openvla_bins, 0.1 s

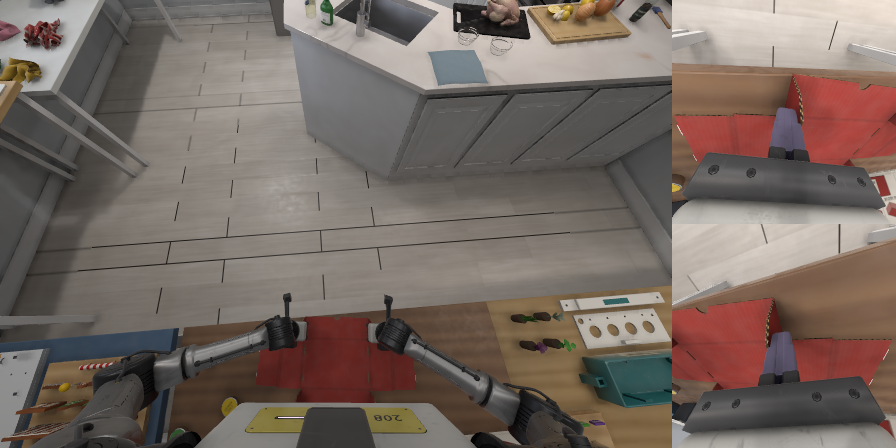R 137 372 779, -15 36 92, 99 7 14, 0. L -129 366 781, 15 36 92, 99 -3 -15, 0. Base. Head 0 69. Camera 923, 0 -36 -93

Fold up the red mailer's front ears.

121 129 130 128 132 127 0 135 129 130 128 123 130 0 128 128 128 128 128
